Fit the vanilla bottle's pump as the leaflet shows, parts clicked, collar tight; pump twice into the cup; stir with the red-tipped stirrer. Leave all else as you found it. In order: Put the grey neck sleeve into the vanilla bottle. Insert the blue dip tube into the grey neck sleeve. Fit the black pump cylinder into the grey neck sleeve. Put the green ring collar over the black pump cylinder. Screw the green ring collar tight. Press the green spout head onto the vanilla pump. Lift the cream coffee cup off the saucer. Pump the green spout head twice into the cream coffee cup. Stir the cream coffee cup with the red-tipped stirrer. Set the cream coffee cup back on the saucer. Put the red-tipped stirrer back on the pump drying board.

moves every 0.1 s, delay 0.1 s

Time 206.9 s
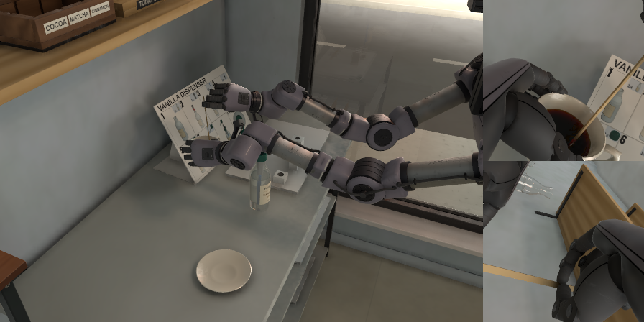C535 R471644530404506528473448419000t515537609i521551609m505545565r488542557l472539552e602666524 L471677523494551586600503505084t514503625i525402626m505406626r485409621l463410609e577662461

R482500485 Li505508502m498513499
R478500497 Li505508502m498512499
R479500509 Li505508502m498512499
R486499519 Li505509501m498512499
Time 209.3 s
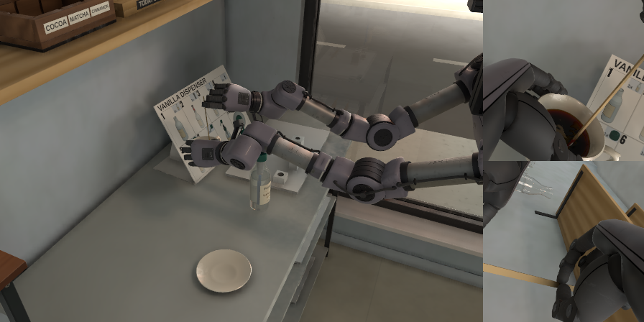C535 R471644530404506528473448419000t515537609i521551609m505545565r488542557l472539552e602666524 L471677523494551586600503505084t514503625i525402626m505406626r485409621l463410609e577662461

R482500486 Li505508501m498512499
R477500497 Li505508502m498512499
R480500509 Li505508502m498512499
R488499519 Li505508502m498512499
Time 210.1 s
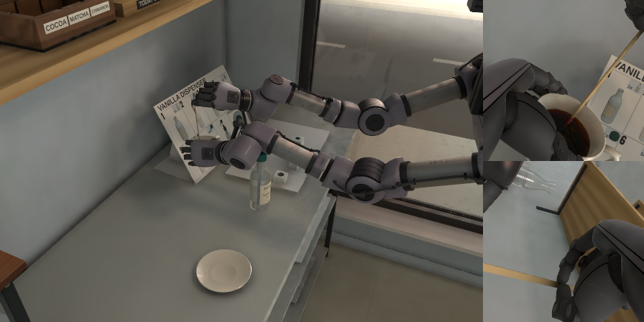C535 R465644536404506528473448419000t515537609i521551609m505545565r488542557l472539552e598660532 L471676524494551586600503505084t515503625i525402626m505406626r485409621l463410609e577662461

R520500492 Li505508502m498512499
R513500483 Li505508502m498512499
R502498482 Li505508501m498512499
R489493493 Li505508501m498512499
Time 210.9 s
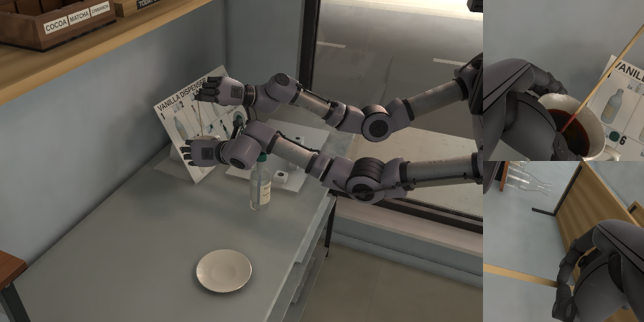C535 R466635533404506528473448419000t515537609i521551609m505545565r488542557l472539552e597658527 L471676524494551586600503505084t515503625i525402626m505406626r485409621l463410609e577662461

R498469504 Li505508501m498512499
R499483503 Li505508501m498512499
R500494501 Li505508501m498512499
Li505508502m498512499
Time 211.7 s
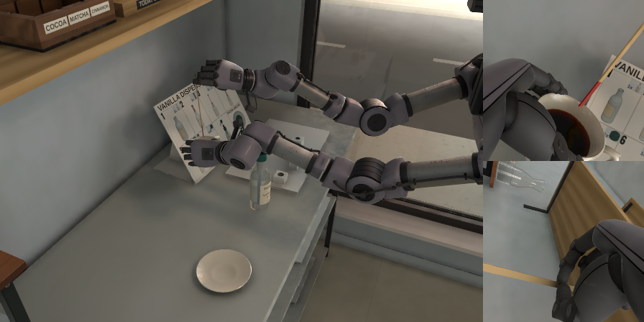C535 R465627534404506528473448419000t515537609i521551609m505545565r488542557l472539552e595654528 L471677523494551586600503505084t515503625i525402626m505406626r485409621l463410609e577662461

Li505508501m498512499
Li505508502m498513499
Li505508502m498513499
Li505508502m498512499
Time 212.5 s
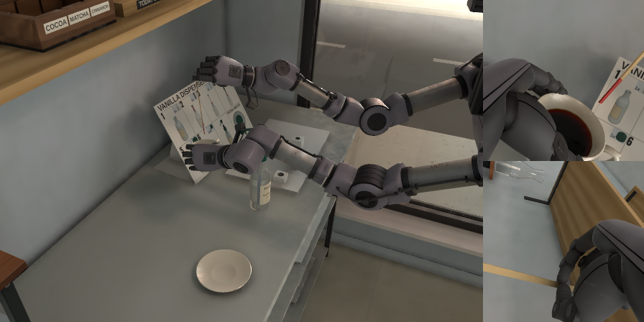C535 R465625540408515535463443427000t515537609i521551609m505545565r488542557l472539552e595652526 L473679515489551585599503511084t514503625i525402626m505406626r485409621l463410609e581671458

R502492527487513492500 L510513458501492501500i505508502m498513499
R505501525487513493500 L509513459502492501500i505508502m498512499
R509509525487514493500 L510514459502492500500i505508501m498512499
R513518523487513493500 L510513459501493500500i505508501m498512499
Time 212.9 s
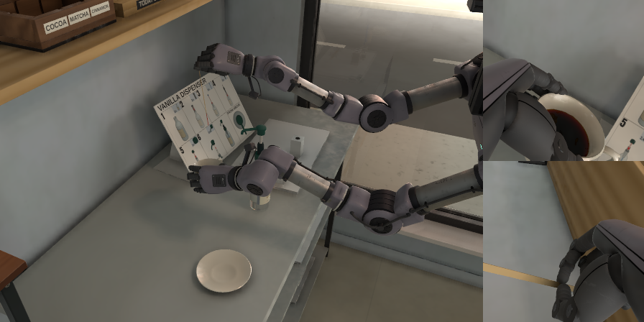C535 R468625551418532546445436447000t515537609i521551609m505545565r488542557l472539552e594651525 L476685498479549585597503523084t514503625i525402626m505406626r485409621l463410609e589683450

R515523522487513492500 L509513459501493500500i505508501m498512499
R516528522487513492500 L509513459501492500500i505508502m498512499
R517531522487514492500 L510514458501492501500i505508502m498513499
R519535521487513492500 L510513459502492501500i505508502m498513499
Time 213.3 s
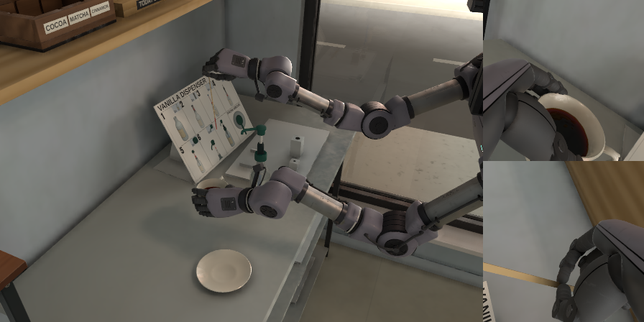C535 R475637560431550552430435470000t515537609i521551609m505545565r488542557l472539552e597657525 L480691480469548582594503534084t514503625i525402626m505406626r485409621l463410609e596692440

R519536521487513492500 L510513460502492500500i505508501m498512499
R519537521487513492500 L509512461501492500500i505508501m498512499
R519537521487513492500 L509513460501492501500i505508501m498512499
R519538520487513492500 L509513460501492501500i505508502m498512499
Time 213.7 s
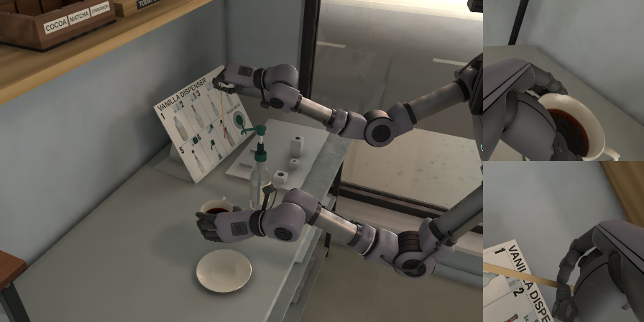C535 R484653569447567552420440497000t515537609i521551609m505545565r488542557l472539552e601664526 L483696463459546579590503544084t514503625i525402626m505406626r485409621l463410609e604697428

R519538520487513492500 L510514460501493500500i505508502m498513499
R519538521487512492500 L509514463501493500500i505508502m498513499
R519538521487512492500 L507516470501494500500i505508502m498512499
R520538521487512492500 L504520482501496500500i505508501m498512499
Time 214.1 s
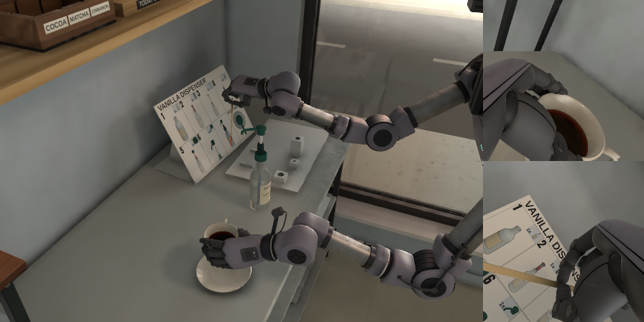C535 R493670577463582545416450522000t515537609i521551609m505545565r488542557l472539552e603669529 L487702448452545575585503553084t514503625i525402626m505406626r485409621l463410609e611700417

R520539521487513491500 L501520491i505509501m498512499
R519539521487512491500 L500510498i505508501m498512499
R519539522487513492500 Li505508502m498512499
R519539521488512492500 Li505508502m498512499
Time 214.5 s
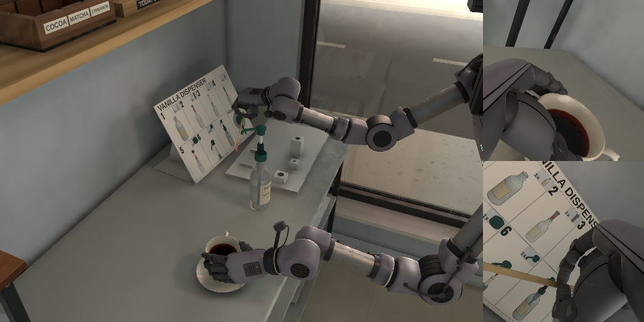C535 R502687585481592533417466545000t515537609i521551609m505545565r488542557l472539552e605672534 L487708446450544575584502554084t514503625i525402626m505406626r485409621l463410609e612701416

R520540521487512492500 Li505508502m498512499
R520540521487512492500 Li505508501m498512499
R520540522487512492500 Li505508501m498512499
R519540521488512492500 Li505508501m498512499
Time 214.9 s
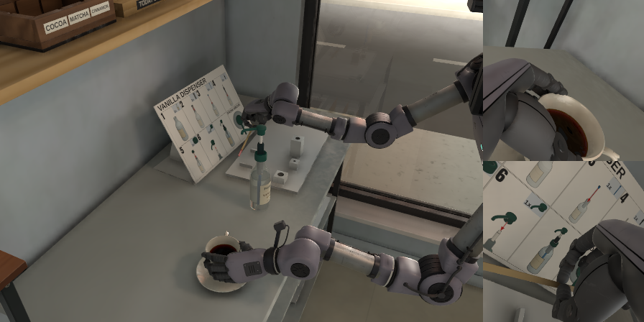C535 R511704593495598517424486564000t515537609i521551609m505545565r488542557l472539552e607672541 L487708446451544575584502554084t514503625i525402626m505406626r485409621l463410609e612701416

R515537517490509493500 Li505508502m498512499
R510534510494506496500 Li505508502m498512499
R504525504497503498500 Li505508502m498512499
R501513500 Li505508501m498512499
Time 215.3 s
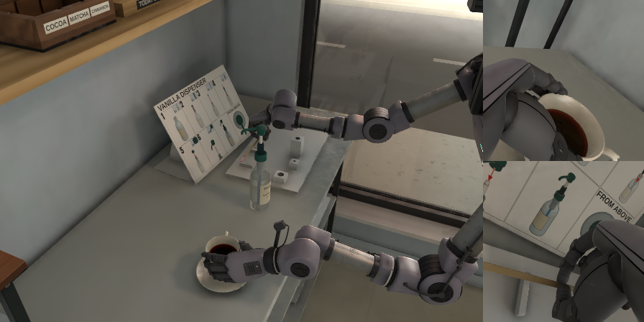C535 R516718598503600507430498572000t515537609i521551609m505545565r488542557l472539552e607671546 L487708446450544575584502554084t514503625i525402626m505406626r485409621l463410609e612701416

R499502500 Li505508501m498512499
Li505508501m498512499
Li505508502m498512499
R500502500 L500502500i505508502m498512499
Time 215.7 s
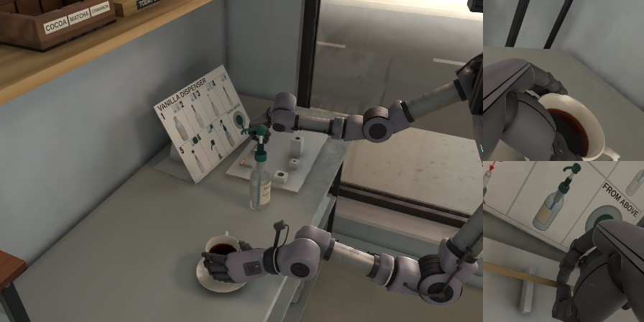C535 R516719598503600506430498572000t515537609i521551609m505545565r488542557l472539552e607671546 L487708446450544575584502554084t514503625i525402626m505406626r485409621l463410609e612701416

R500507500 L499506500502500501500i505508502m498512499
R500510500 L499509500i505508501m498512499
R500510500 L500510499i505508501m498512499
R499508500 L500508499t502485502i505508501m498512499
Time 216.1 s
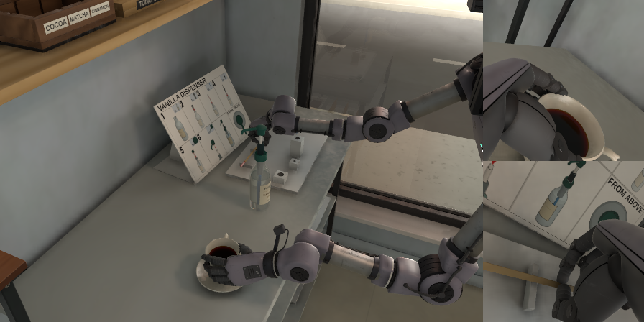C535 R516722598504600506430498572000t515537609i521551609m505545565r488542557l472539552e607671546 L487711446450542576584502554084t514503625i525402626m505406626r485409621l463410609e613701416

R499507500 L500507500i505508502m498512499
R499504500 L500504500i505508502m498512499
Li505508502m498512499
Li505508501m498512499
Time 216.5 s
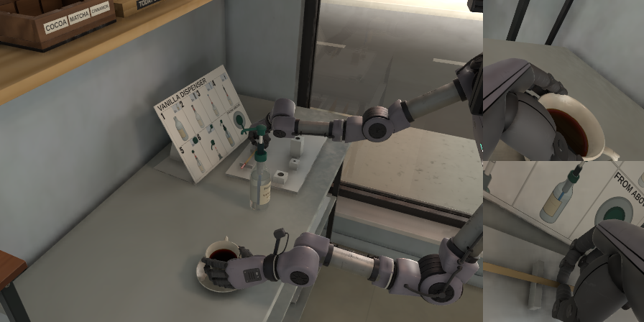C535 R516724598503600507430498572000t515537609i521551609m505545565r488542557l472539552e607671546 L487713446450542576584502554084t515503625i525402626m505406626r485409621l463410609e613701416

L500501500i505509501m498512499
Li505508501m498512499
Rt501503498i500499500 L500501500501499499500t500492502i502504501m499507500
Rt500501500i500499500 L500501501501498499500t500499500i500500501m500501500
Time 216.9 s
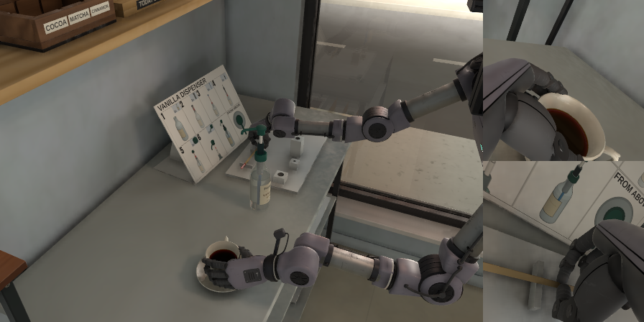C535 R516724598503600506430498572000t515537609i521551609m505545565r488542557l472539552e607671546 L487713445450542575584502555085t515504625i525402626m505406626r485409621l463410609e613701416

Rt500499500i500501500 L500501501500498500500t500499500i500499500m500499500r500499500
L500501500500500500500t500499500l500499500
Rt500499500i500502500 Li500501500m500499500r500498500l500498499
Rt500498500i500502500 L500502500500500499500t501500500i500499500r500498500
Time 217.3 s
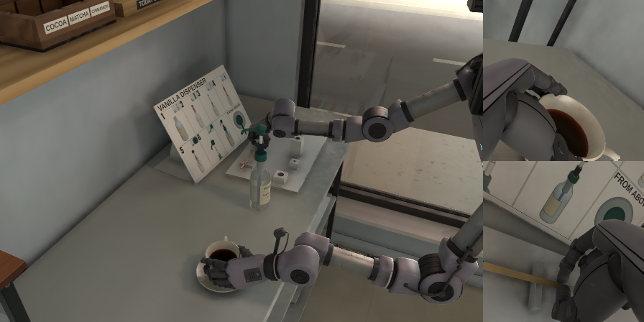C535 R516724598503600506430498572000t515536609i521552609m505545565r488542557l472539552e607671546 L487713445449542575583502555088t515506625i525400626m505405626r485408621l463410609e613701417

R501496500t500495499i501507500m500499504r500499504l500499503 L501497501t501502500i500496499m500496500r500495500l499495498
R501488501t500492500i501510501m500499507r500499505l500499504 L501487501500501499500t501505499i501495498m500490499r499492500l499493497
R500476500t500494500i501509501m500499507r500499505l500499505 L502476497t500506498i501495498r499490500l498489495
R499464499t500498500m500500505r500499504l500499504 L504468490500501500500i500497499m500494499r499491500l498491495
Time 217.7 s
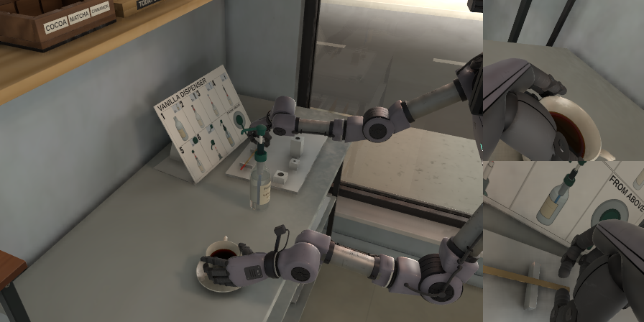C535 R517720598503600507430498572009t515529609i522562610m505543571r489541562l473538557e607671546 L487708445450543575583502555096t515511623i526398626m505396626r484399622l462405607e613701416

R499455499r500499503 L510464483t500501500
R500450500500500500500 L515461477l499496498
R500458500m500500501r500500501 L514467479
R500477500r500500501 L508482488
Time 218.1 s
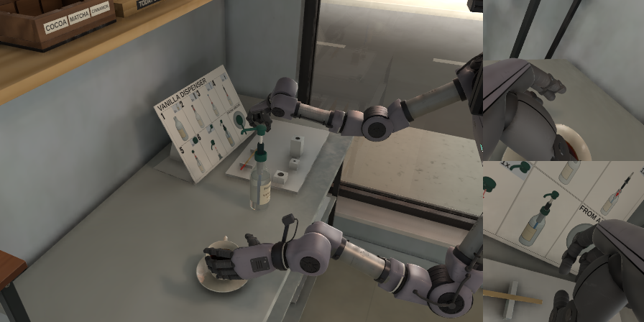C535 R516701598503600507430497572010t515529608i522564610m505543574r489540565l473538559e605669546 L492693437450543575583502555096t515512623i526395625m505394625r484393622l461399604e615699404

hold
R500500501 L500500501
hold
hold
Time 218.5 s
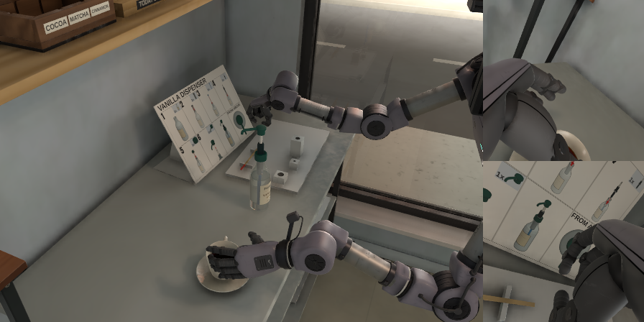C535 R516699598503600507430497572010t515529608i522564610m505543574r489540566l473538559e605669546 L493692437450543575584501555096t515512623i526395625m505394625r484393622l460398603e615699402

hold
hold
hold
hold
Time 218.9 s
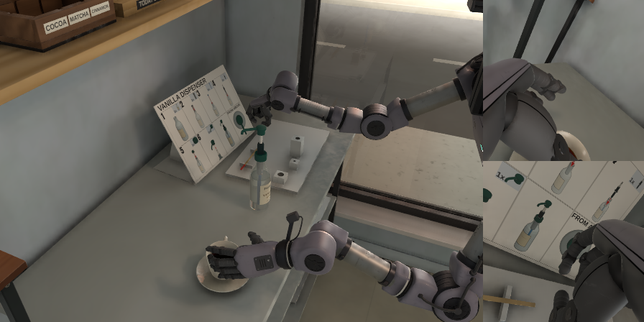C535 R516699598503600507430497572010t515529608i522564610m505543574r489540566l473538559e605668546 L493692436450543575584501555096t515512623i526395625m505394625r484393622l460398603e615699402

hold
hold
hold
hold
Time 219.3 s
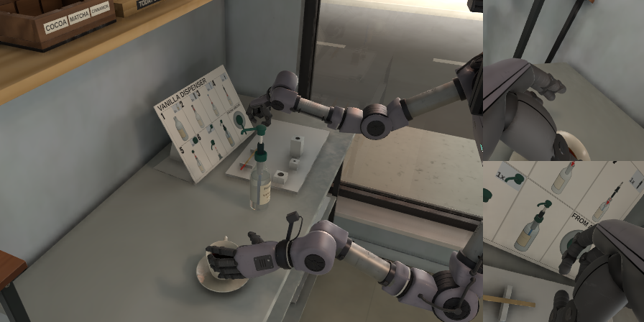C535 R516699598503600507430497572010t515529608i522564610m505543574r489540566l473538559e605669546 L493692436450543575584502555096t515512623i526395625m505394625r484393622l460398603e615699402

hold
hold
hold
hold
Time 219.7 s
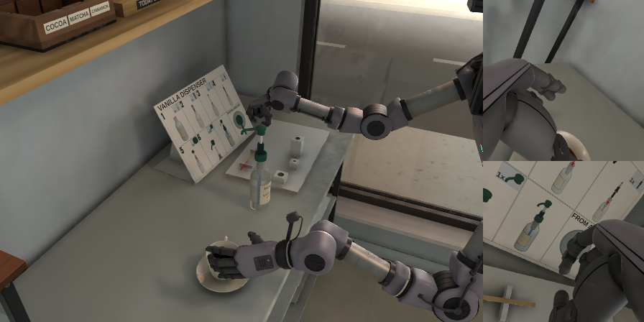C535 R516699598503600507430497572010t515529608i522564610m505543574r489540566l473538559e605669546 L493692436450543575584502555096t515512623i526395625m505394625r484393622l460398603e615699402

done
